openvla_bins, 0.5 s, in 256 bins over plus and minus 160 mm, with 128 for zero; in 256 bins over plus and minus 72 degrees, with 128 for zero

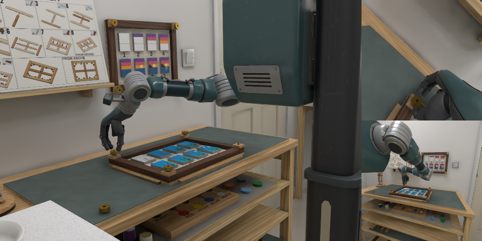R -216 84 1084, 4 98 19, -81 -8 58, 28, tips 15 26 124, 24 69 125, 6 70 125, -10 40 65, -22 39 59. Base. Camera 357, -4 -98 -19

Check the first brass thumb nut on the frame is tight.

129 136 130 128 128 128 82 128 128 128 128 128 128 128 127 128 128 128 128 128 128 128 128 128 128
